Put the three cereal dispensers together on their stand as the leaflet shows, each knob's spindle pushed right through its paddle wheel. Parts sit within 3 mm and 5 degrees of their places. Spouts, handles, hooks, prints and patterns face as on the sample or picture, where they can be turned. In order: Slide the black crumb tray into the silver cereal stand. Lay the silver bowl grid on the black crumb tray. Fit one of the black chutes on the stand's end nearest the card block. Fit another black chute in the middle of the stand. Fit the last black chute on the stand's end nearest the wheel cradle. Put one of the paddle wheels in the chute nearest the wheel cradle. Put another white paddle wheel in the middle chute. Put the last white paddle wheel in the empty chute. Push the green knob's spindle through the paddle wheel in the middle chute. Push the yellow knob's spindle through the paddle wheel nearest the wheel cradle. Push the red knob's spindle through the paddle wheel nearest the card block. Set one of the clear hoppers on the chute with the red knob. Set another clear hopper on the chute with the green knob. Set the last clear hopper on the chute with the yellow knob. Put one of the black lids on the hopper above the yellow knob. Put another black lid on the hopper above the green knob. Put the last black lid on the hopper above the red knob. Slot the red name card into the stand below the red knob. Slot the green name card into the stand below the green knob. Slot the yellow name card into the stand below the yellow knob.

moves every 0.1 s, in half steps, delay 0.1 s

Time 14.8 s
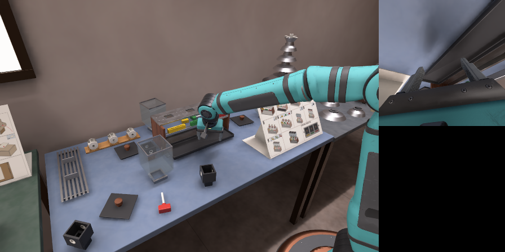C530 R525648473503591542400500508090

R502504490536424507500
R499516490533426509500
R498534491529436510500
R496548494522450511500
R496556498514468508500
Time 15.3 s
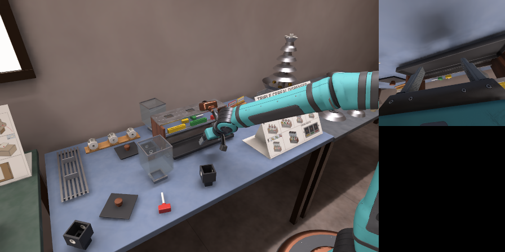C530 R524651471473578557410500457090

R495554504508482506500
R496542507
R496526507
hold
hold
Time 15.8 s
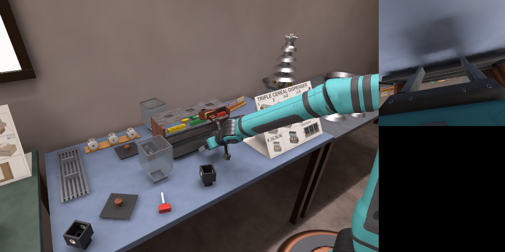C530 R523661472464574557415500447090

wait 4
R500498500
hold
hold
R500496504
R496496510
R490496520
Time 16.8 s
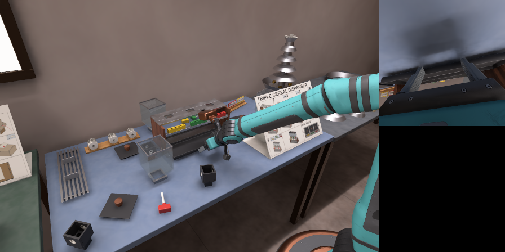C530 R523661473464574557415500447090

R482498529
R476498539
R472498548500500500500
R471498550
R472496548
